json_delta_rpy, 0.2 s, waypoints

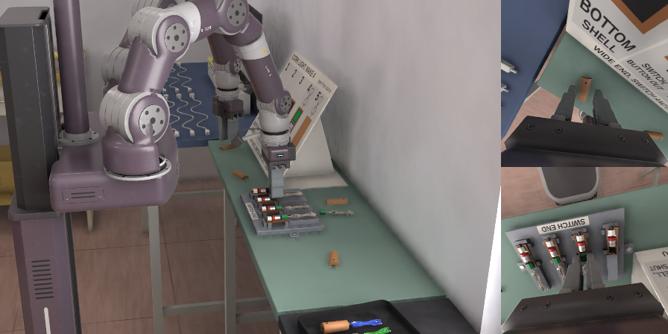R 390 34 49, 4 0 -100, 0 100 0, 12. L 345 488 33, 1 0 -100, 43 -90 0, 34. Base. Camera 34 -1517 722, 17 92 -36, 98 -18 0

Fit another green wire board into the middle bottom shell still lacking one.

{"right": {"position": {"x": 0.7, "y": 0.9, "z": -2.9}, "rotation": {"roll": -0.2, "pitch": -0.9, "yaw": 0.0}, "grip": 0.09}, "left": {"position": {"x": 0.2, "y": -0.1, "z": -0.1}}, "base": {"forward": -0.1, "left": 0.0, "turn_left": 0.0}}
